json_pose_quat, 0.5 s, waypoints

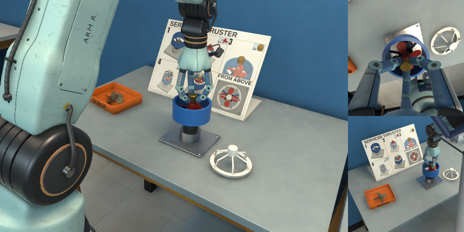R 410 166 151, 1 0 -100, -52 -85 0, 19, tips 0 -18 146, 16 9 146, -14 9 146. Base. Camera -88 -391 521, 53 68 -51, 80 -60 2
{"arm": {"position": [0.410, 0.166, 0.151], "rotation": [0.002, -0.963, 0.270, -0.003], "gripper": 0.019, "thumb": [0.000, -0.018, 0.146], "index": [0.016, 0.009, 0.146], "middle": [-0.014, 0.009, 0.146]}, "base": [0.000, 0.000, 0.000]}

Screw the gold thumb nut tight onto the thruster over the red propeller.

{"arm": {"position": [0.410, 0.167, 0.151], "rotation": [0.004, -0.895, 0.445, -0.005], "gripper": 0.004, "thumb": [0.000, -0.005, 0.140], "index": [0.000, -0.001, 0.137], "middle": [-0.001, -0.001, 0.138]}}
